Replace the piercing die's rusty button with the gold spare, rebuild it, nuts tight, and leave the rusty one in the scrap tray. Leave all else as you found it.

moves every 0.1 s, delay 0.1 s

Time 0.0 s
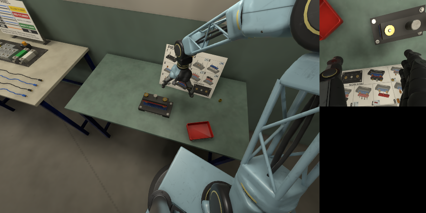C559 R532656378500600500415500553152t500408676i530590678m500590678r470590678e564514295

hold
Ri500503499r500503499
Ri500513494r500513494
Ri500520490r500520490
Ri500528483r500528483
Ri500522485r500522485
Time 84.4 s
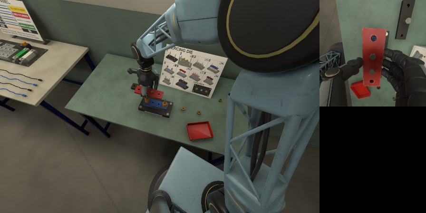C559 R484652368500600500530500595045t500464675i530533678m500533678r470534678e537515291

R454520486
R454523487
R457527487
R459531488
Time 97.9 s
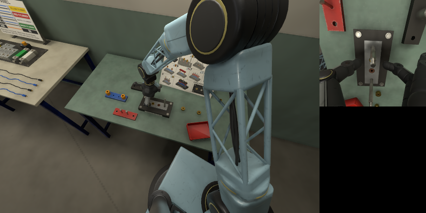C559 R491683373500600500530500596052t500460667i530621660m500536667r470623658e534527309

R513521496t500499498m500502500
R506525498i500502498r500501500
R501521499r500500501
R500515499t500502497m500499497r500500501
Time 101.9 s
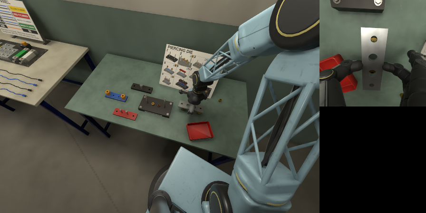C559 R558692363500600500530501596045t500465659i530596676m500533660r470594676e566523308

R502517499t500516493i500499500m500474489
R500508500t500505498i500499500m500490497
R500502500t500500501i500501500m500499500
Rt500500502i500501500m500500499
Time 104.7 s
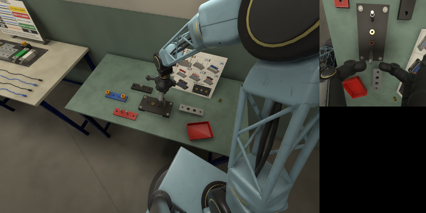C559 R507665369501600500530500596028t500473658i530625657m500525660r470625656e546515295

R488544502
R491549501
R494547500
R497540500
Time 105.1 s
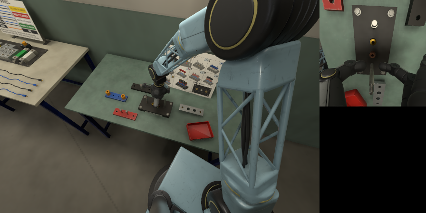C559 R501684369501600499530500596028t500473658i530625657m500525660r470625657e539524306

R500528500
R500518499t500501500m500498500
R500509499t500505500m500495500
R501503500t500508500
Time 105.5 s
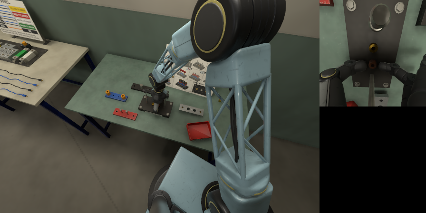C559 R501695369500600500529500596027t500473658i530625657m500524660r470625657e535531313

R501501500t500504500m500495500
Rt500503500m500495500
Rt500497500m500499500
Rt500500499i500499501m500497499r500498502
Rt500503498i500496504m500494497r500493506
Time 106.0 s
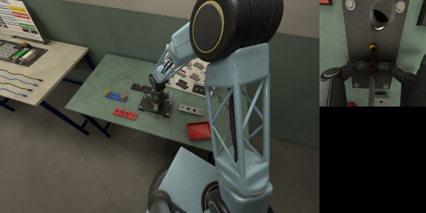C559 R501695370500600500530500596017t500478658i530625657m500519660r470625657e535531314

Rt500505497i500491507m500491495
Ri500491507m500492496r500493506
R500499500t500506498i500492506m500491497r500492506
Ri500492506m500492497r500492506
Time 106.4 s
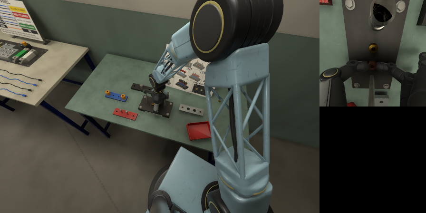C559 R501696370500600500530500596015t500478657i530616664m500517659r470618663e535531314

Ri500492505r500492506
Ri500492505m500491496r500492505
Ri500492505
Ri500492505r500497502
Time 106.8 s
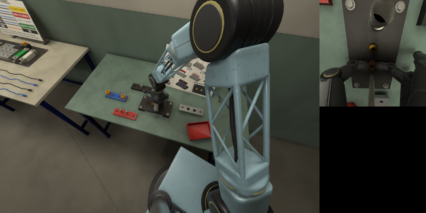C559 R501695370500600500530500596014t500479658i530606671m500517659r470607671e535531314

Rr500496502
R500498500
R500497500
R500495500r500497502
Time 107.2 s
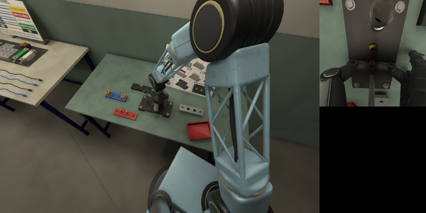C559 R501695370500600500530500596014t500479658i530600675m500517659r470603673e535531314

R501492500r500496502
R501484500
R501475499r500499500
R502463498r500499500
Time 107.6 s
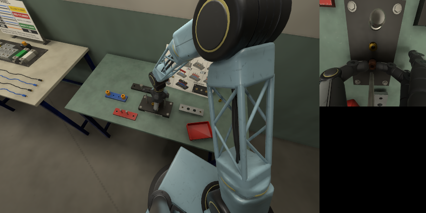C559 R501691370500600500530500596014t500479658i530599675m500517659r470598675e536529311

R503454497500501500500
R505448496500503500500t500506497m500492496r500497501
R508449495499504500500
R513458492499506500500
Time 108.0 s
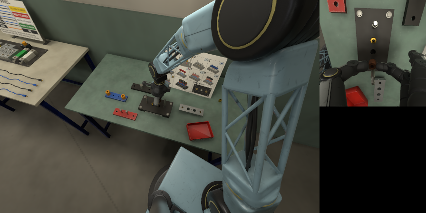C559 R502673368500600501532499595014t500479658i530599675m500517659r470597675e541519300

R520471488499509500500
R528486483499514500500
R535497478499517500500
R538507475500519500500
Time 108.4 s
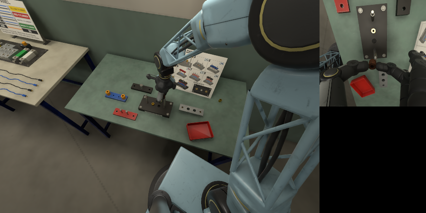C559 R513660362499600500548500588014t500479658i530599675m500517659r470595676e548510285

R539513474500519499500
R539517474499519499500
R539518475499519500500
R539519475500519500500
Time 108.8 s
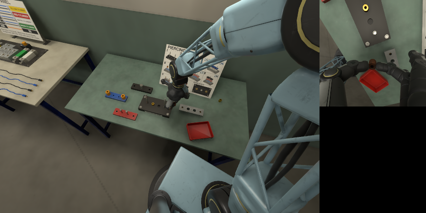C559 R527665352500600500568500574014t500479658i530599675m500517659r470595676e550508281

R539519475500519499500
R539519475500519499500
R539519475500519500500
R539518474500519500500
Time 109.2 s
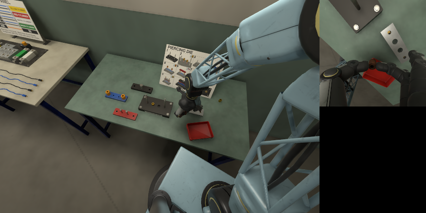C559 R546674340500600500588500548014t500479658i530599675m500517659r470595676e555507280

R539518474500519499500
R537518475500518499500
R534517478500517499500
R527513483500513500500
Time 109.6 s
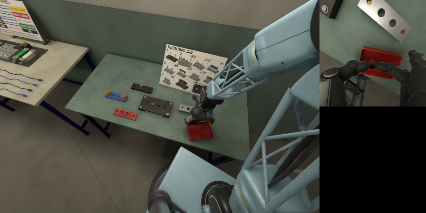C559 R560681331500600500597500525014t500479658i530599675m500517659r470595676e558508282

R517509489500508500500
R508504495
R502501498499501499500
hold
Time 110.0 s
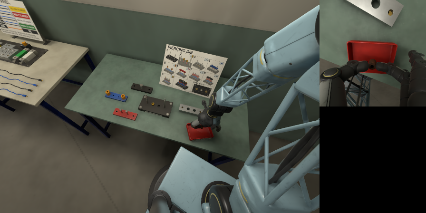C559 R568686326499600500599501512014t500479658i530599675m500517659r470595676e562509285

hold
R501507505500501500500
R501515510
R501524508500501500500
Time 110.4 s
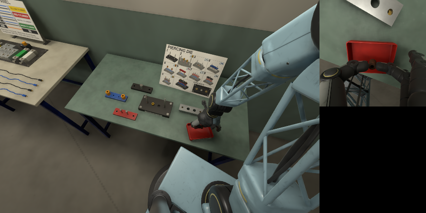C559 R568688327500600500599500511014t500479658i530599675m500517659r470595676e562511290

R500527503
R500522500
R500516500t500504498m500494498
R500509499t500502499m500498499
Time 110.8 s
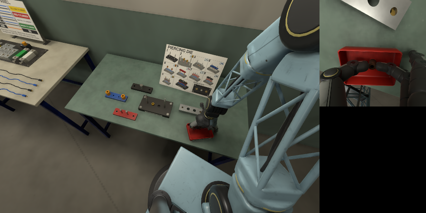C559 R568698328500600499599500510014t500479658i530599675m500517659r470595676e563517300

R500504500t500499500m500501500
hold
Rt500499500
Rt500499500m500500499
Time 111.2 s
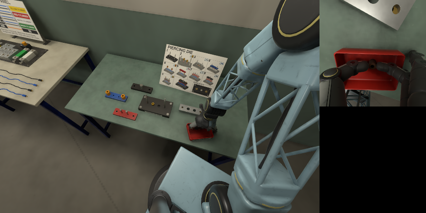C559 R568699328500600500599500510017t500478658i530599675m500519660r470595676e564518302

Rt500496500m500503500
Rt500493500i500508495m500507499r500508496
R500494499i500514491m500507500r500515492
R500483499t500501500i500519487m500501500r500522487
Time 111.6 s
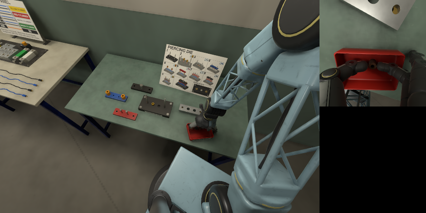C559 R568699328500600500599500510023t500475658i530601674m500521660r470597675e563518302

R502475502t500501500i500515489m500501501r500519487
R506472507500498500500i500511491r500514490
R514479516500493500500i500507494r500508493
R522489525500487500500
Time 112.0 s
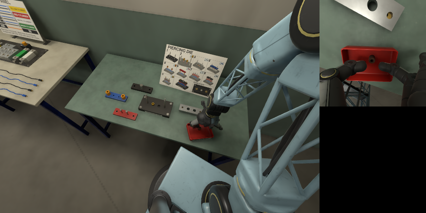C559 R570690330500600500599500511027t500473658i530620661m500524660r470620661e563512292

R529498533499484500500
R533502539500482500500r500501499e527512517
R534502541500481500500i500501499e530513517
R535502540500481500500
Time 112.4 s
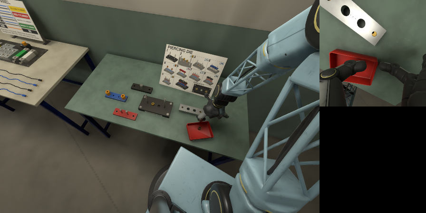C559 R581687343500600500594500533028t500473658i530624658m500525660r470624657e571514294

R534502540501481500500
R534502540501482500500
R535502540501482500500
R535503541501481500500
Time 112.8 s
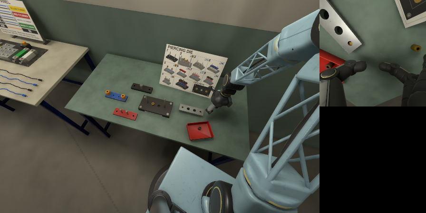C559 R597688362500600500579501561028t500473658i530625657m500525660r470624657e586522304

R534503540501481500500
R532503538501483500500
R527503532501486499500
R520503523501489499500
